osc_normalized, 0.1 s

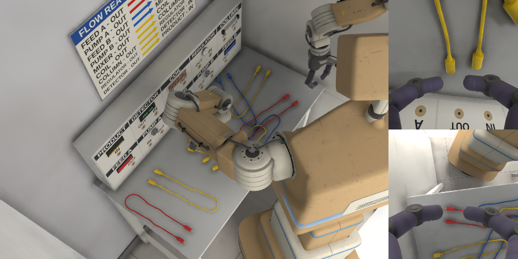R 364 -108 227, -19 -9 -98, -42 91 0, 22, tips 0 -20 130, 0 19 131. L 406 354 36, 26 36 -89, -81 59 0, 22, tips 0 19 130, 0 -19 130. Base. Camera -334 463 1390, 50 -8 -86, -30 -95 -9

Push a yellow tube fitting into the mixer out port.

[-0.002, 0.001, 0.001, 0.000, 0.000, 0.000, 0.65, 0.000, 0.000, 0.000, 0.000, 0.000, 0.000, -0.001, 0.002, 0.002, 0.000, 0.000, 0.000, 0.66, 0.000, 0.000, 0.000, 0.000, 0.000, 0.000, 0.000, 0.000, 0.000]
